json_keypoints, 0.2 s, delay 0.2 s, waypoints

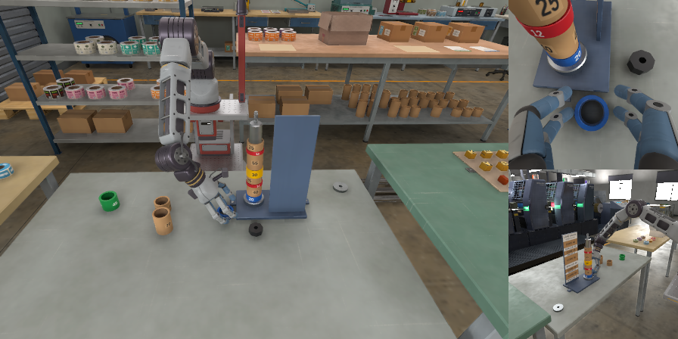R 955 134 750, -6 57 -82, 99 10 0, 62, tips 18 -39 147, 18 39 147, -18 40 147, -18 -40 147. Base. Camera 1618 167 1368, -82 6 -57, 5 100 2
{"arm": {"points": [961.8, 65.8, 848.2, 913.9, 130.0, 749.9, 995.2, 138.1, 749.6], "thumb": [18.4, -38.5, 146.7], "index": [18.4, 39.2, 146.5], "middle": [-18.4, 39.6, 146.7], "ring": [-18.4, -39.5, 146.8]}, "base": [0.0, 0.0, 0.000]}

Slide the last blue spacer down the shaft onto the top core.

{"arm": {"points": [963.3, 65.0, 846.3, 941.1, 132.1, 748.3, 969.0, 135.0, 748.0], "thumb": [18.4, -12.2, 141.5], "index": [18.4, 5.5, 138.4], "middle": [-18.4, 6.1, 138.6], "ring": [-18.4, -6.1, 138.4]}, "base": [0.0, 0.6, 0.000]}
